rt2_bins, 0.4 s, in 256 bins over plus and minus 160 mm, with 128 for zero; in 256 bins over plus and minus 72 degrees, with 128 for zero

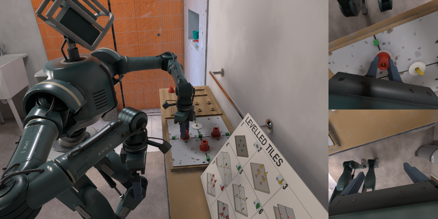R 319 -286 129, -1 0 -100, 16 -99 0, 110. L 426 94 52, 0 0 -100, 36 93 0, 26. Base. Camera 494 -786 635, -16 87 -46, 99 15 -5

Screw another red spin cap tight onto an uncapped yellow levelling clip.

0 128 128 128 128 128 128 0 128 128 128 128 128 128 162 128 128 128
